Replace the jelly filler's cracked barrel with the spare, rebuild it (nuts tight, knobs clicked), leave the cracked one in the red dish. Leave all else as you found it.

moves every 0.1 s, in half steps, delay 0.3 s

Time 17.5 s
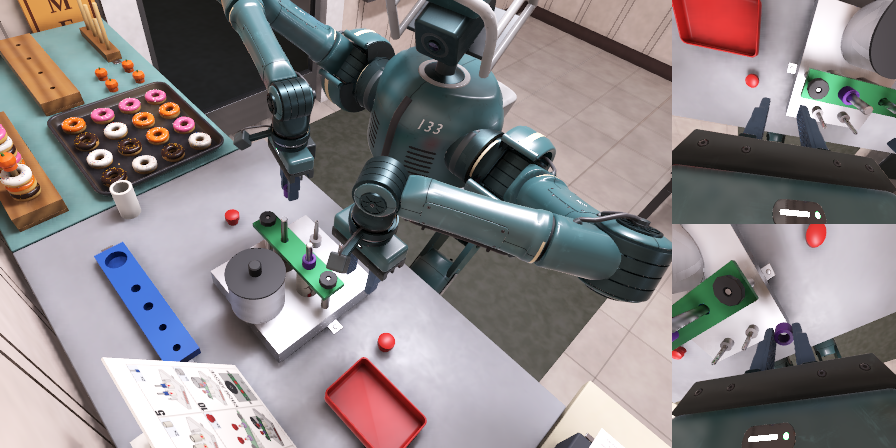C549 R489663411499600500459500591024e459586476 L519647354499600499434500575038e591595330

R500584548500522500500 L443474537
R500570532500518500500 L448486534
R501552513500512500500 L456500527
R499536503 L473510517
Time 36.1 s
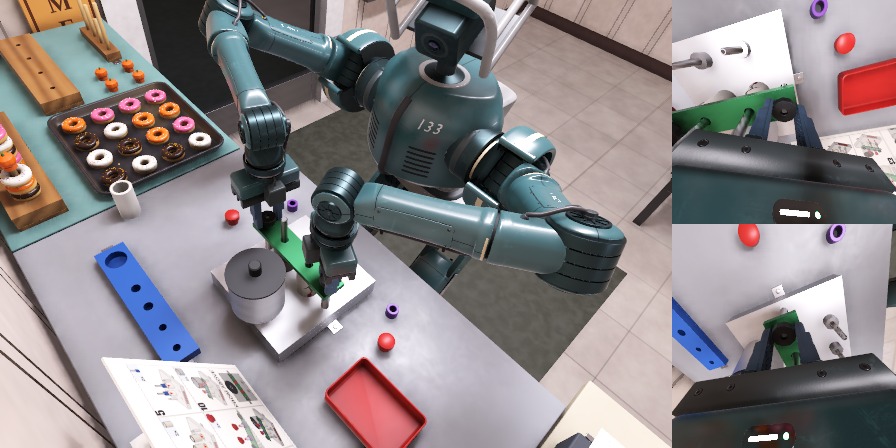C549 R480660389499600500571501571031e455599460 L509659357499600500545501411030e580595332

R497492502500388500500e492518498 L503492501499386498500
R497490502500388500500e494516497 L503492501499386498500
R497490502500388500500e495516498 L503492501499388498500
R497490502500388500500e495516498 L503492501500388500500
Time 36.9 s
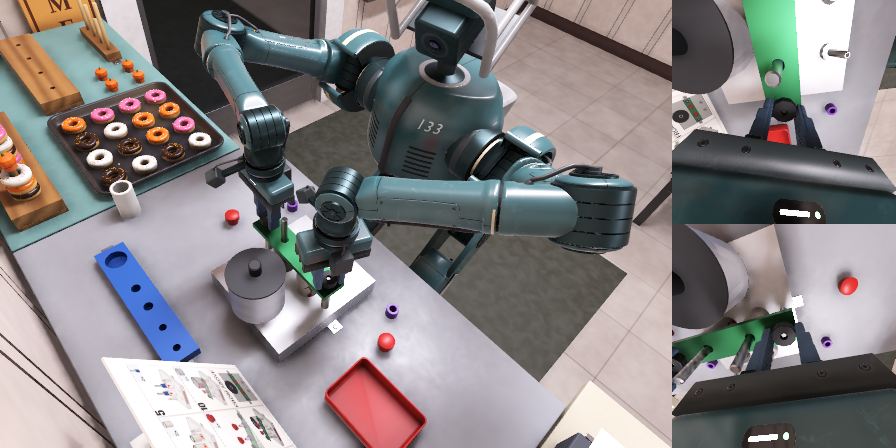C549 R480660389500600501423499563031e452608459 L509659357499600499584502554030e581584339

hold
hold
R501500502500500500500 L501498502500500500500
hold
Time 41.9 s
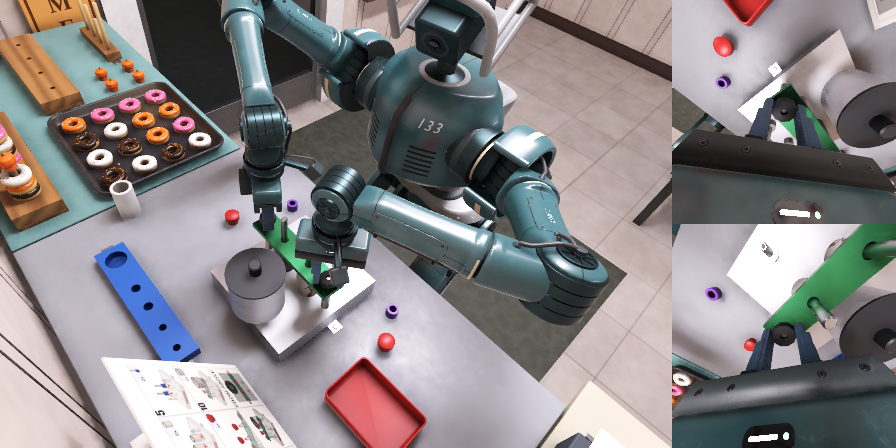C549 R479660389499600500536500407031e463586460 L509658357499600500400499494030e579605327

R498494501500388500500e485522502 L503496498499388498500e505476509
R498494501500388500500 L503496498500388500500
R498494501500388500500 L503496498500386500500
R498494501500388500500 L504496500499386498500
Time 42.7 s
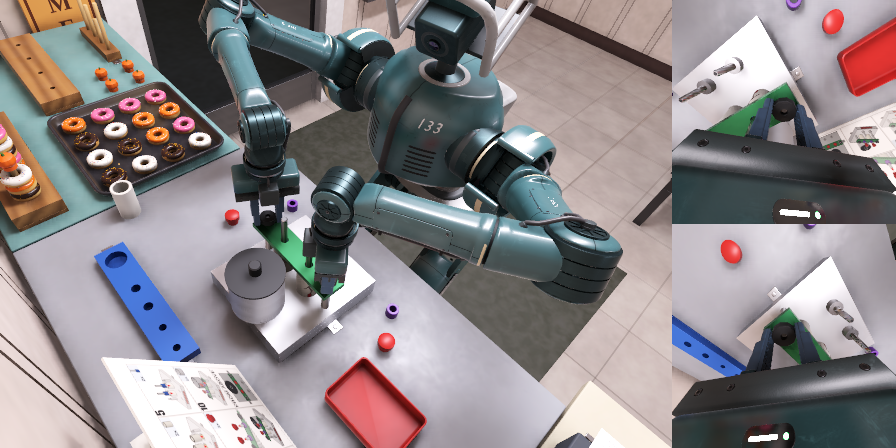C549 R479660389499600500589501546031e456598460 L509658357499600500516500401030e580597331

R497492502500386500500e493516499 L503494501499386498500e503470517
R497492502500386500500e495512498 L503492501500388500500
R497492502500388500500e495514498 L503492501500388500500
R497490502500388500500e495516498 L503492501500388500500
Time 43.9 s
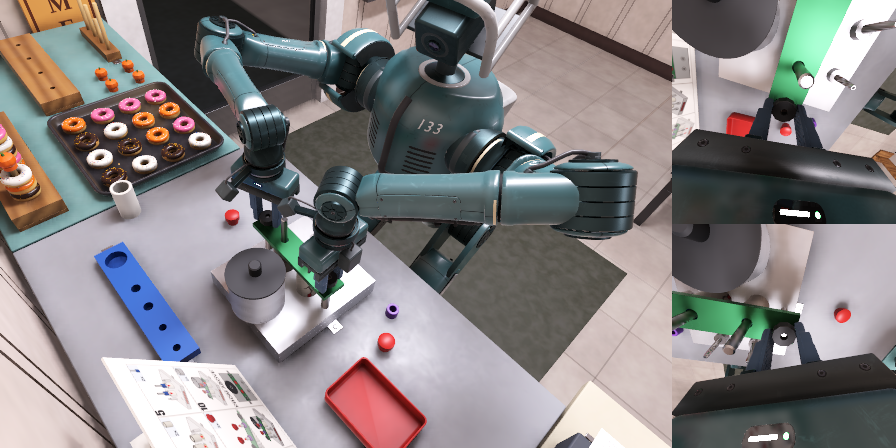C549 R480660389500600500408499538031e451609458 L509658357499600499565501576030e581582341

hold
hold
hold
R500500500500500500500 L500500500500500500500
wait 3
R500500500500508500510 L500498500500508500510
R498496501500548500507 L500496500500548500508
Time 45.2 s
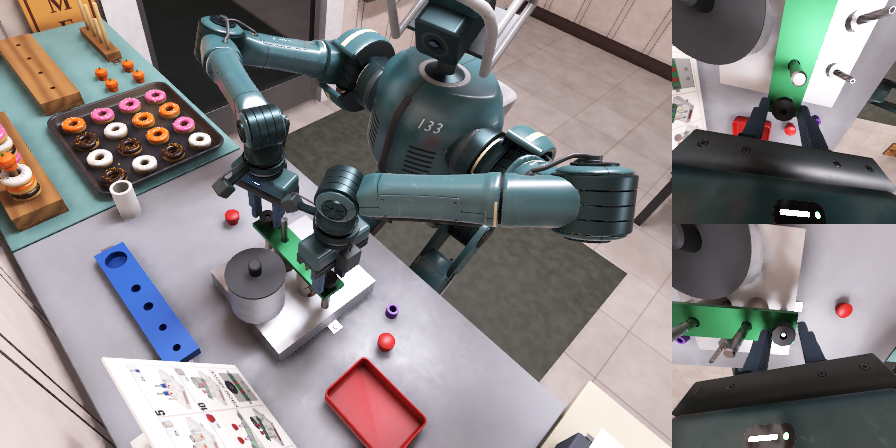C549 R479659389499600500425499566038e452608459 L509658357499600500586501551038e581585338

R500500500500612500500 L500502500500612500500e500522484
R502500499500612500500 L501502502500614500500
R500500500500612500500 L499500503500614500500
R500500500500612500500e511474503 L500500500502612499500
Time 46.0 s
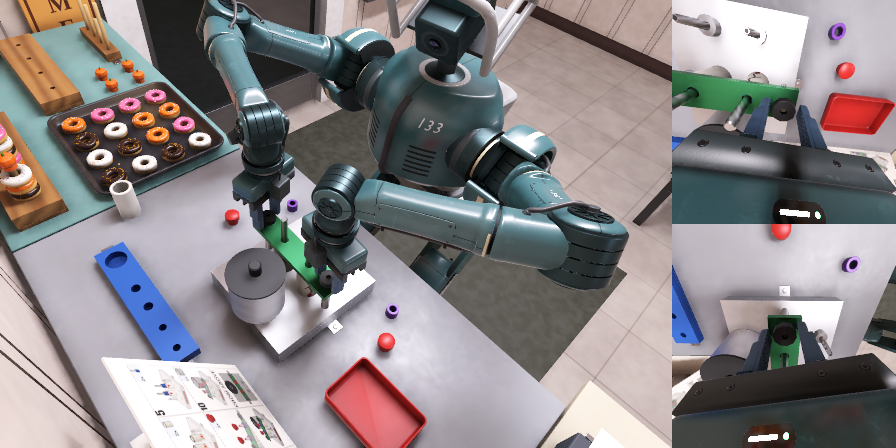C549 R479659389499600500573501569038e455599460 L509658357499600500543500410038e580597331

R500500500500612500500e515472503 L500500500500612500500e498518492
R500500500500612500500 L500500500502612499500
R501500502500612500500 L500500500502612499500
R502502499500612500500 L500502500500612500500e494518494
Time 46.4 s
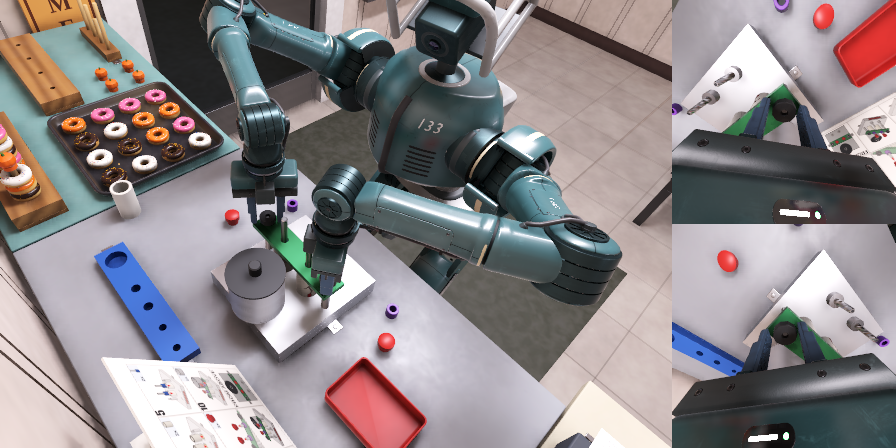C549 R479659389499600500600501492038e458594460 L509658357499600499462499408038e580601329

R500502500501612502500 L500500500500612500500
R500500500500612500500 L500500500500614500500
R500500500500612500500e527468499 L500500500500614500500e497514495
R500500500500612500500 L501502502500612500500
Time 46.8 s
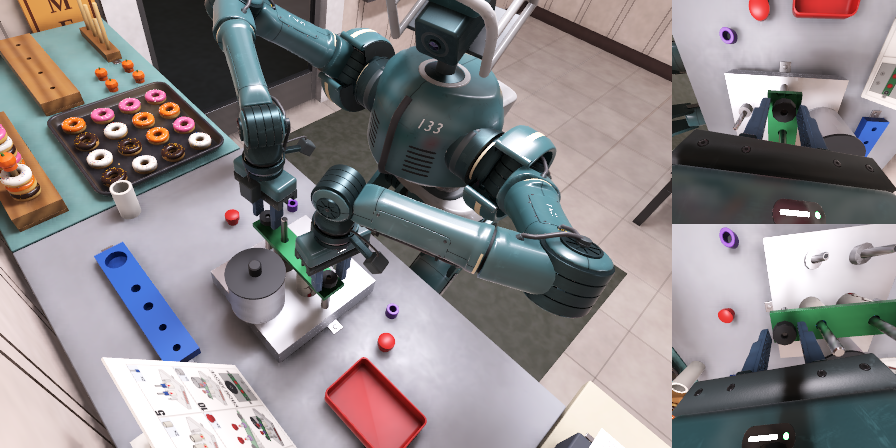C549 R479659389499600500561501421038e461588460 L509658357499600499406499466038e579605327

R502500499500612500500 L500500500500612500500
R500502500500612500500 L499502498502612499500e498512497
R500502500500612500500 L498502501502612499500
R501500502500612500500 L501500502500612500500
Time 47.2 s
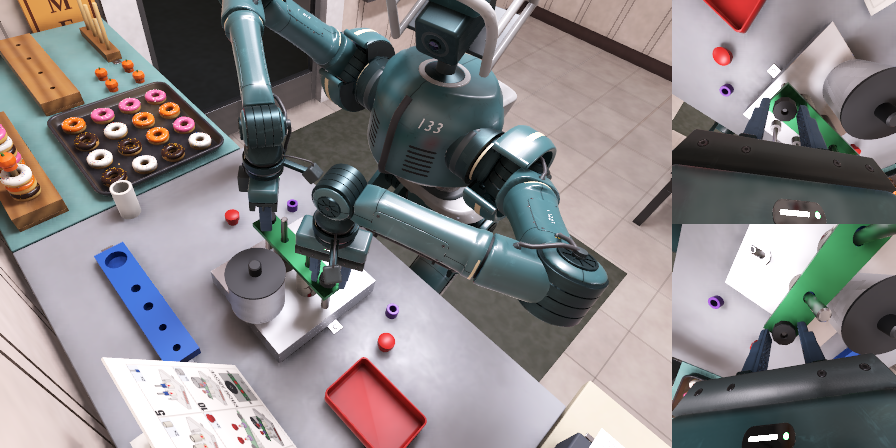C549 R479659389499600500483500402038e467582460 L510658357499600499412500547038e579609326

R500500500500604500500 L500500500500606500500
R500500500500568500500 L499500498500568500500
R500500500500518500483 L500500500500518500483
R500500500502458499500 L501500502500458500500e502488503
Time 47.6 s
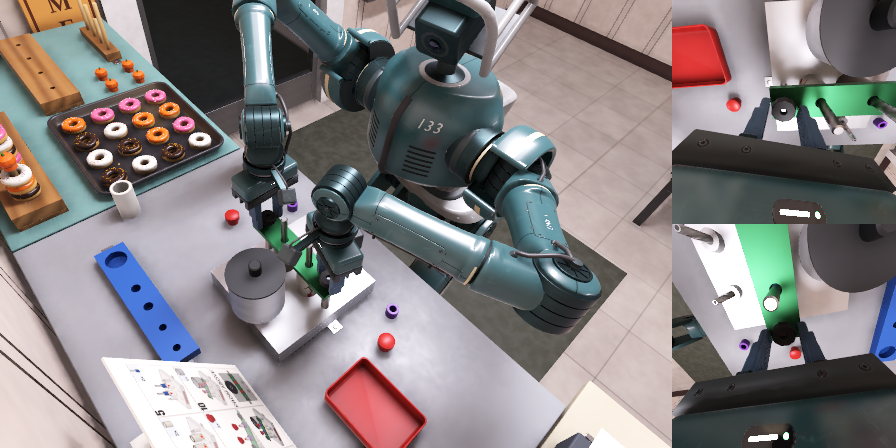C549 R479659389499600500417499445038e474576459 L509658357499600499474500596038e578612325

R500500500502412499500 L500500500500412500500
R500498500500392500500e467524507 L500498500500392500500
R500498500500386500500 L500498500500386500500
R500498500500386500500 L500498500500386500500
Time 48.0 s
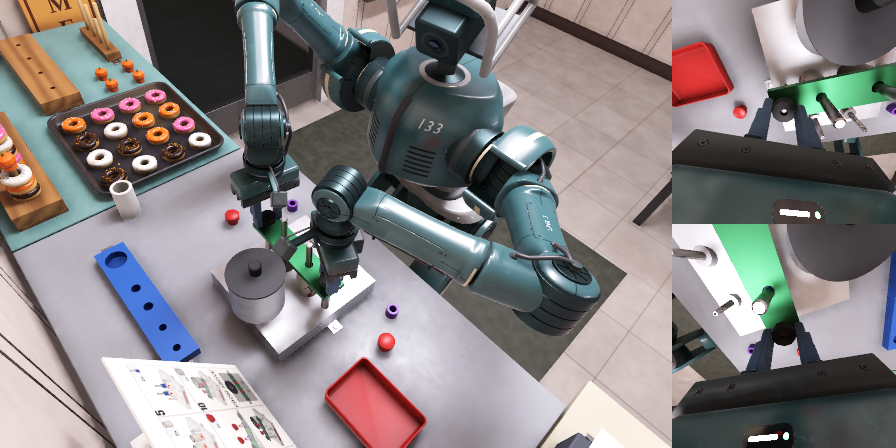C549 R479659389499600500430500429030e472578459 L509658357499600499454500589031e578611326

R500498500500388500500 L500498500500388500500e501482506
R500498500500388500500 L500498500500388500500
R500496500500388500500 L502498499499386498500
R498496501500388500500e480524502 L502498499499386498500e502478508
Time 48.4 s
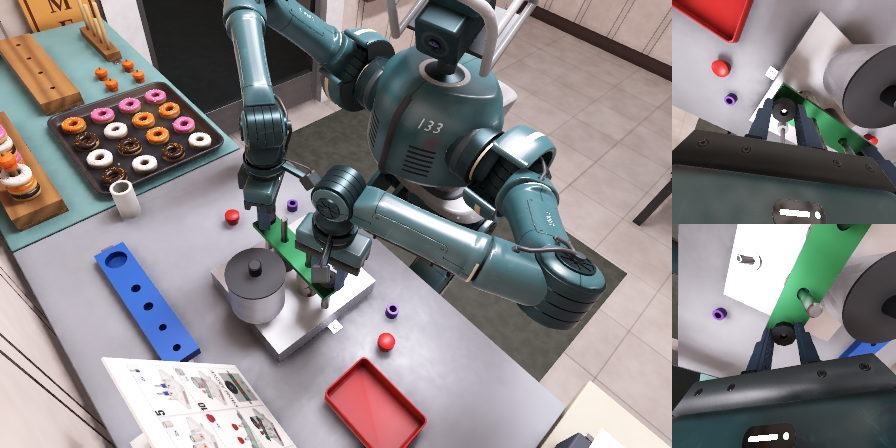C549 R479659389499600500506500400030e465584460 L509658357499600500403499525031e579607327

R499496503500388500500 L502496499499388498500
R499496503500386500500 L502496499499388498500
R499494503502386499500 L502496499499386498500
R499494503502388499500e486522499 L502496499499386498500e503476510
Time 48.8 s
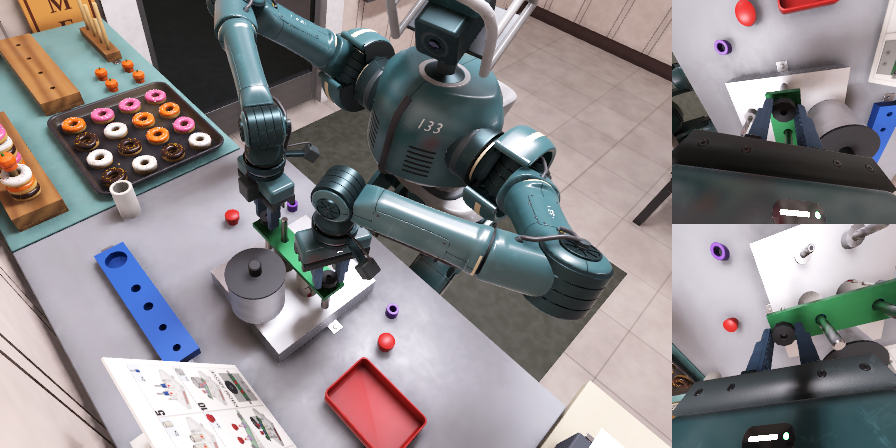C549 R479659389499600500578501437030e460590460 L509658357499600500416499445031e579603328

R498494501500388500500 L502496499499388498500
R497494502500388500500 L503496501499388498500
R497494502500388500500 L503494501499386498500
R497494502500388500500e491518500 L503494501499386498500e503474514
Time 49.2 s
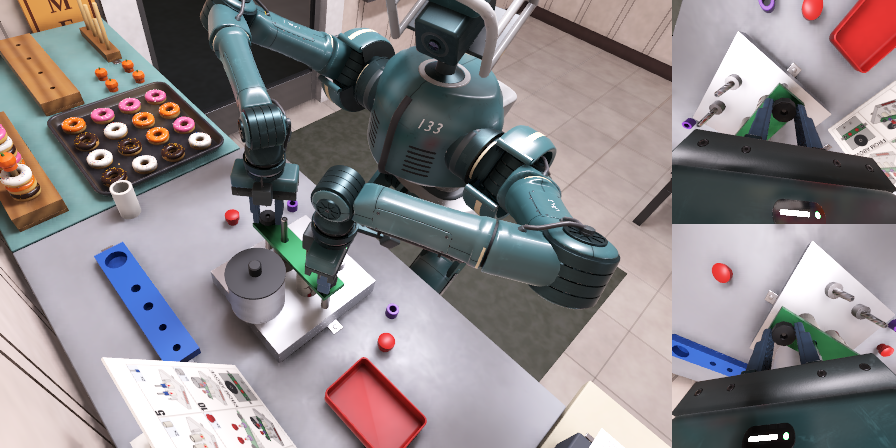C549 R479659389499600500599501516030e457596460 L509658357499600500484500401031e580599330

R497492502500388500500 L503494501499388498500
R497492502500388500500 L503494501499388498500
R497492502501388502500 L503494501500388500500e503472514
R497492502501388502500 L503494501500388500500
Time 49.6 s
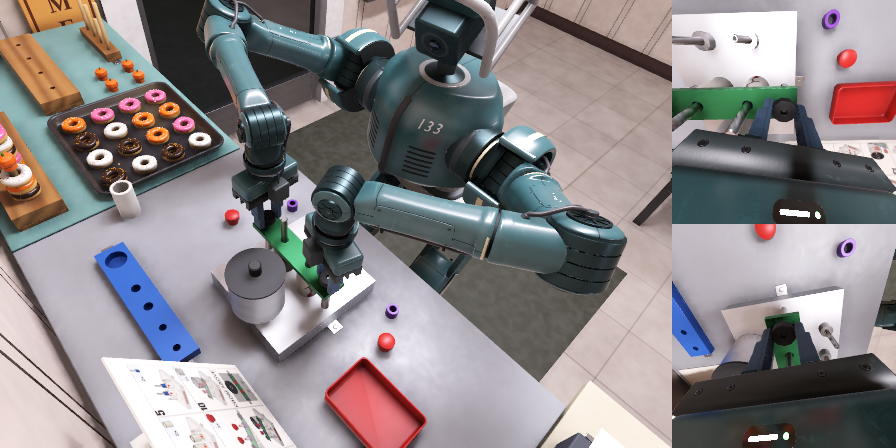C549 R480659389499600500554501584030e454601460 L509658357499600500563500422031e580595332

R497492502500388500500e495514498 L503492501499386498500
R497492502501388502500e496512497 L503492501500386500500
R496490500501388502500e496512497 L503492501500388500500
R496490500500388500500e496512497 L502492499500388500500
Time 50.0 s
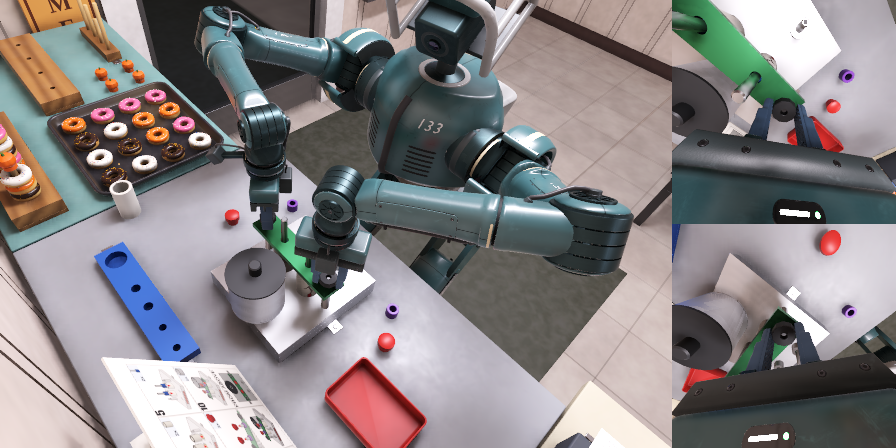C549 R480659389500600500474500597030e452606459 L509658357499600499600501494031e581590335

R496490500501396502500 L500492500500394500500
R496490500499434503500 L500492500500432500500
R496490500498474501500
hold
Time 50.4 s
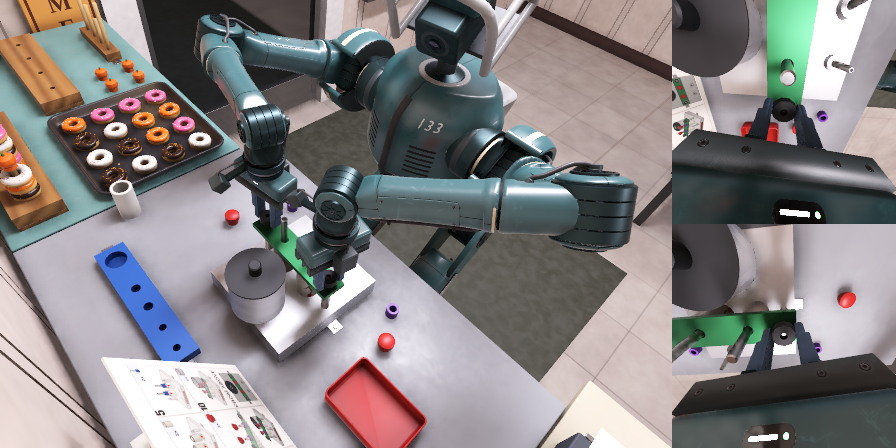C549 R480659389500600501412499548030e451609458 L509658357499600500573501569031e581584339

hold
R501500502500500500500 L501500502500500500500
hold
hold
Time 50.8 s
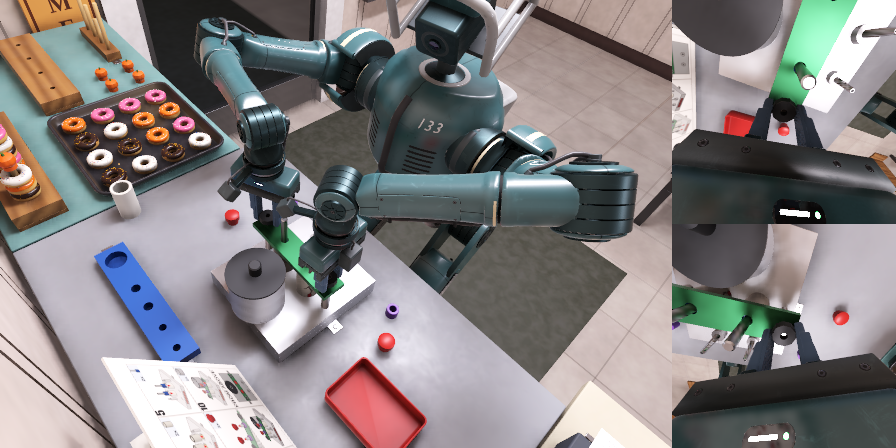C549 R480659389500600500407499537030e451610458 L509658357499600499564501577031e581583340

hold
R500500500500500500500 L500500500500500500500
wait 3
R500500500500510500510 L500500500500508500510
R498496501501550502508 L500496500500548500507
R496492500501590502500 L500494500500588500500
R497492499498608501500 L500494500500608500500
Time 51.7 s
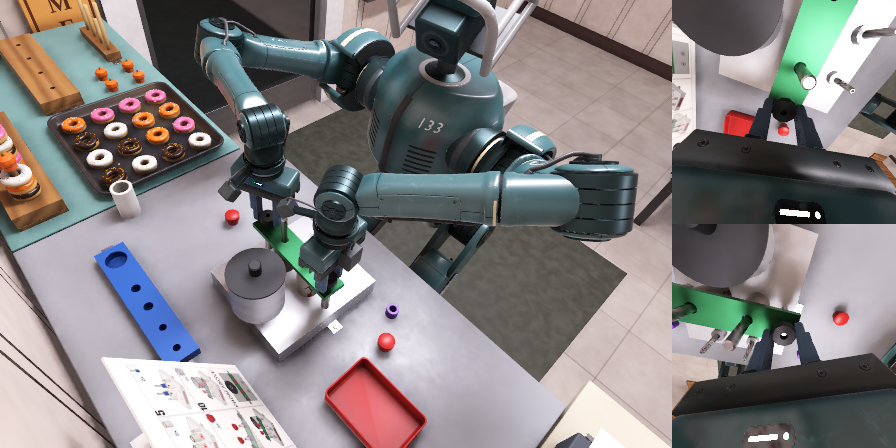C549 R480659389500600500408499539030e451610458 L509658357499600499566501575032e581583339

R500498500498612501500 L500498500500612500500
R501500502500612500500e507478505 L500500500500612500500e498522485
R502500499500612500500 L500502500500612500500
R500500500500612500500 L501500502500612500500
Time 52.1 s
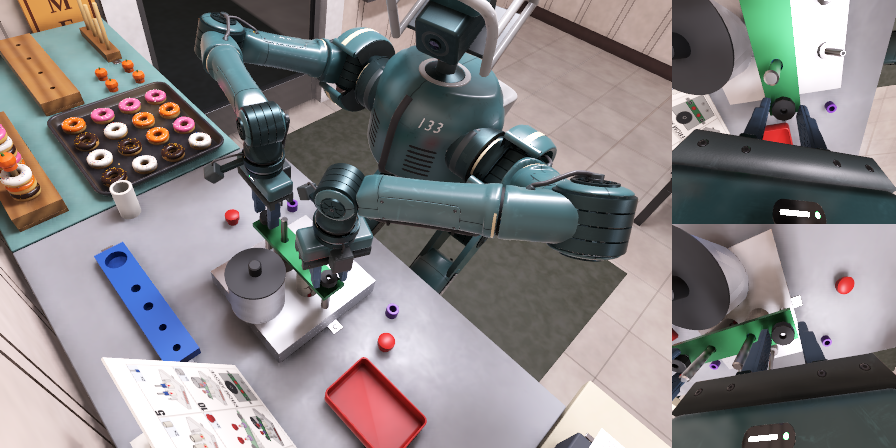C549 R479658389499600500458499591038e452607459 L509657357499600500599501512038e581589335

R500502500499612498500 L500502500500612500500
R500500500500612500500e507476505 L500502500500612500500e498520488
R500500500500612500500 L500500500500612500500
R502500499498612501500 L501500502500612500500
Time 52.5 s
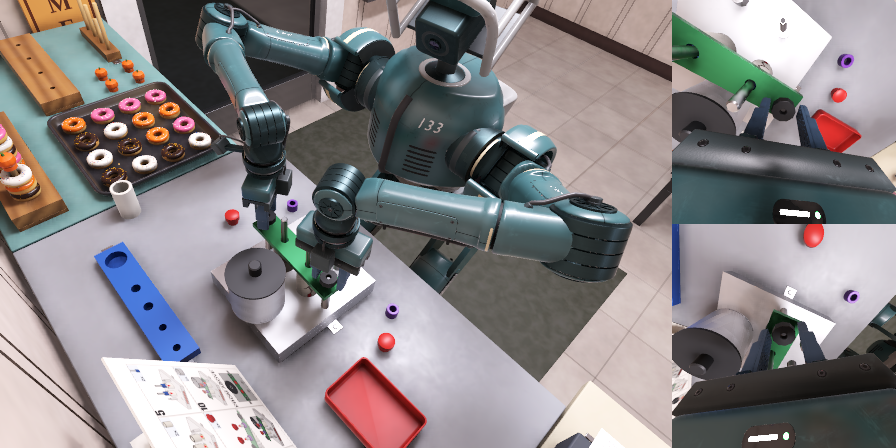C549 R479659389499600500538500592038e453603459 L509657357499600500576501435038e581594332

R500502500500612500500 L500502500500612500500
R500500500500612500500e514474501 L500500500500612500500e499516494
R500500500500612500500 L500500500500612500500
R500500500500612500500 L500500500500612500500
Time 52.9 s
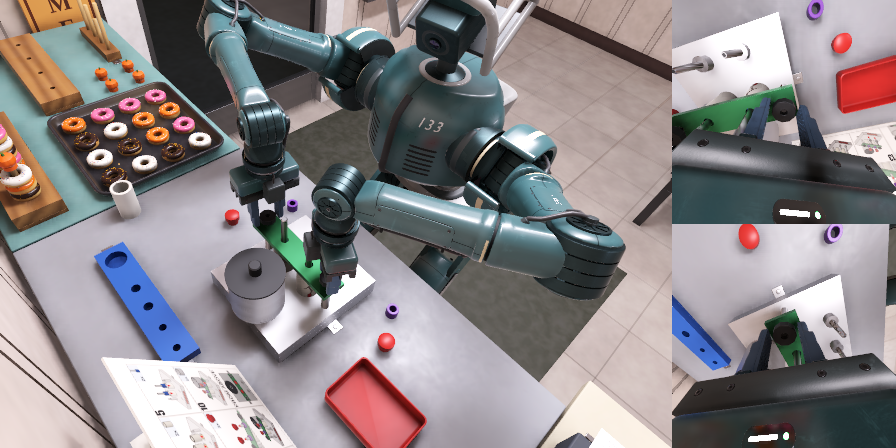C549 R479659389499600500594501534038e455598460 L509658357499600500503500400038e580599329

R500502500500612500500 L500502500500612500500
R502502499500610500500e519470501 L500502500500612500500e497514495
R500500500500610500500 L500500500502612499500
R500498500500612500500 L500500500502612499500
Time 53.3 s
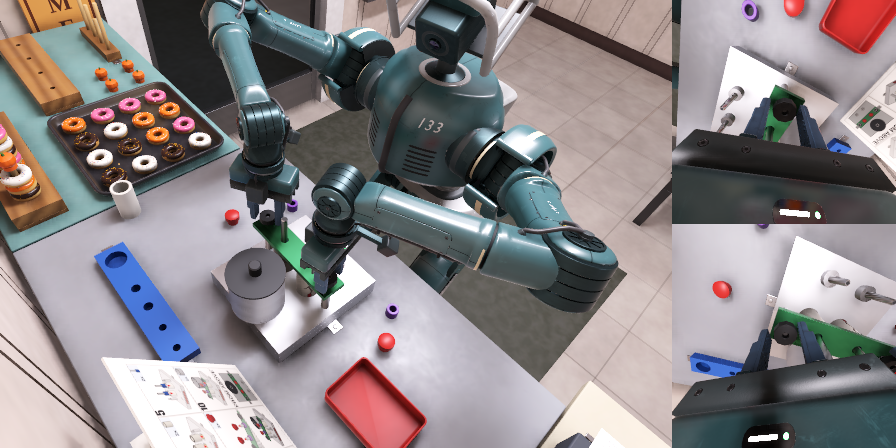C549 R479659389499600500588501453038e458593460 L509658357499600499428499430038e579603328

R500500500501612502500 L500502500500612500500e497516495
R502502499501612502500 L500500500500612500500
R500500500500612500500 L500500500500612500500
R500500500500612500500 L500502500500612500500e496514497
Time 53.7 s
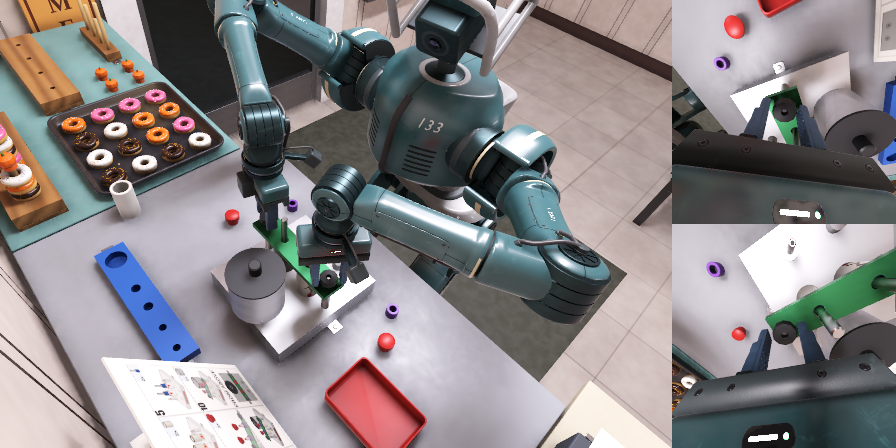C549 R479659389499600500526500403038e463586460 L509658357499600499400499506038e579607327

R500500500500604500500e532468496 L500502500500604500500
R500500500500566500500 L500500500500566500500
R500500500500518500483 L500500500500518500483
R500502500500460500500 L500500500500460500500
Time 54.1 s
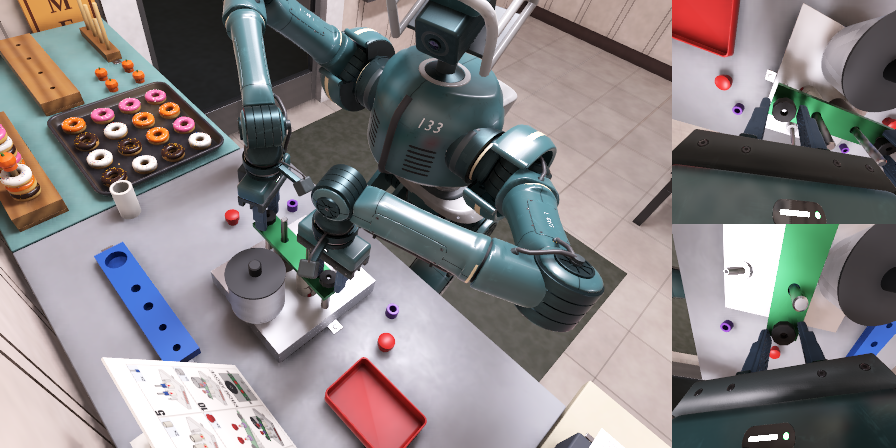C549 R479659389499600500448500415038e469580459 L509658357499600499435500576038e578610326

R501500502500412500500 L500498500500412500500
R500498500500392500500 L500498500500390500500
R498498501500388500500 L500498500500388500500e503482505
R498498501500388500500 L500498500500388500500
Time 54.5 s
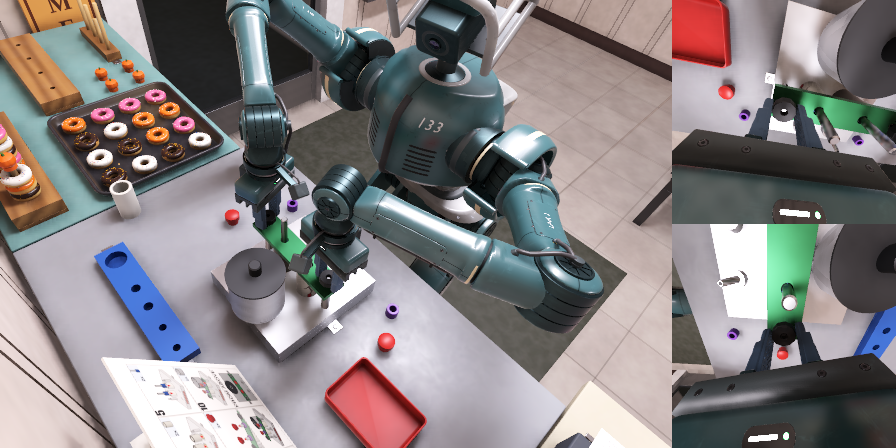C549 R479659389499600500467500406031e467581460 L509658357499600499421500561030e578609326

R498498501500388500500 L502498499500386500500
R498496501500388500500e480526502 L502496499500388500500e504478507
R498496501500388500500 L502496499499388498500
R498496501500388500500 L502496499499388498500
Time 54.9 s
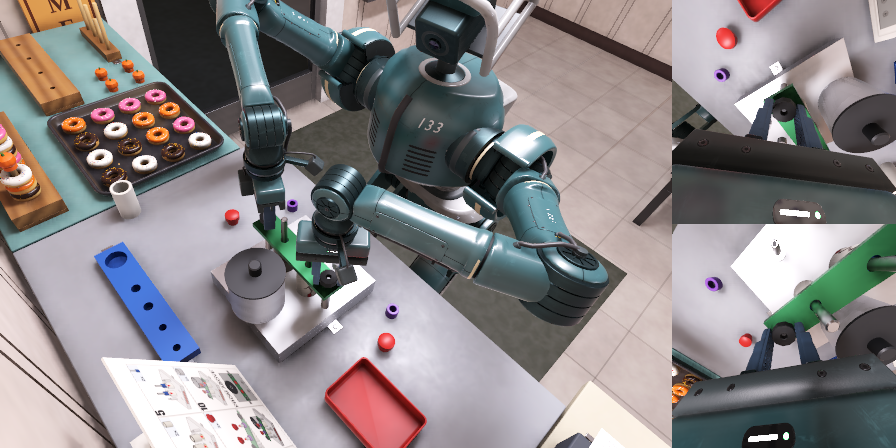C549 R479659389499600500547501412031e461589460 L509658357499600500402499482030e579606327

R498496501500388500500 L502496499500388500500
R498496501500388500500e487520501 L503496498499386498500e506476510
R497494502500388500500 L504496500499386498500
R497494502500388500500 L504494500499388498500
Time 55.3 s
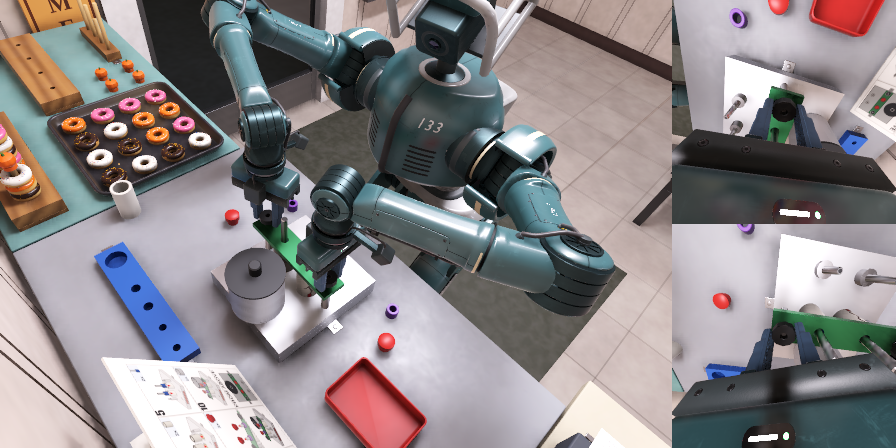C549 R479659389499600500597501475031e457595460 L509658357499600500446499416030e579602328

R497494502500388500500 L504494500499388498500
R497494502500388500500e492518498 L503494501499388498500e505472513
R497494502500388500500 L503494501499388498500
R497492502500388500500 L503494501499388498500
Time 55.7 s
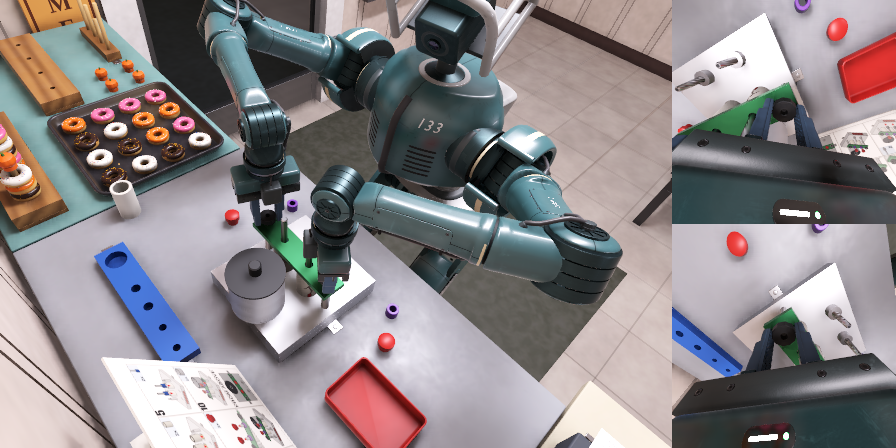C549 R480659389499600500583501555031e454600460 L509658357499600500527500404030e580598330

R497492502501388502500 L503494501500388500500
R497492502501388502500e496514497 L503492501500388500500e503470517
R497492502501388502500e496510497 L503492501499386498500e502466520
R497496502500388500500e496514497 L501496502500386500500e499470519
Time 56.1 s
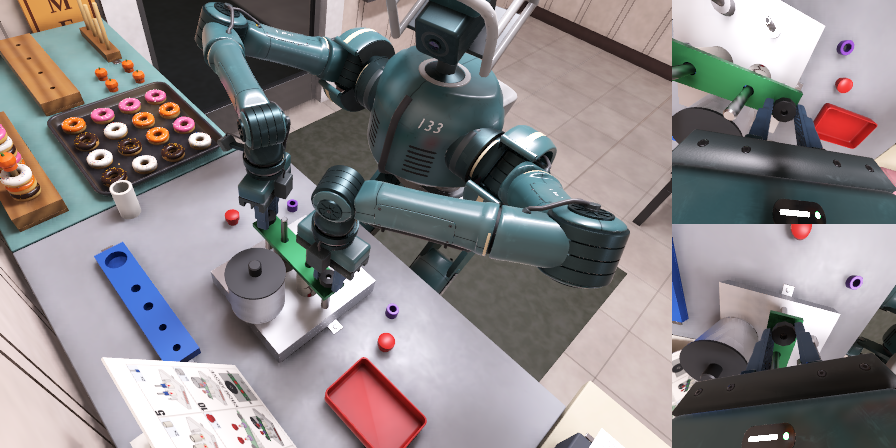C549 R480659389499600500515500599031e453605459 L509658357499600500589501455030e581593332

R497500502500388500500 L500500500500388500500
R497500502501388502500 L500500500500388500500
R497500502501396502500 L500498500500396500500
R498500501501434502500 L500498500500434500500
